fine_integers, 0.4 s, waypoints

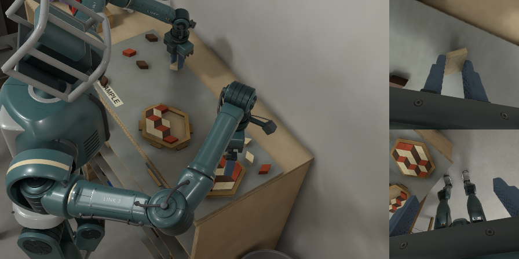R 476 -69 396, 0 0 -100, 0 -100 0, 110. L 337 588 58, 0 1 -100, 71 -71 -1, 26. Base. Camera 319 -927 1527, 5 63 -77, 100 3 8
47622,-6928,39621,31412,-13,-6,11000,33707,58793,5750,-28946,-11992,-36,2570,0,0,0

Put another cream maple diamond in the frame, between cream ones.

47617,-6937,39625,31414,-13,-4,11000,33400,55063,8347,-26959,-16009,-52,2117,-13,-9,3
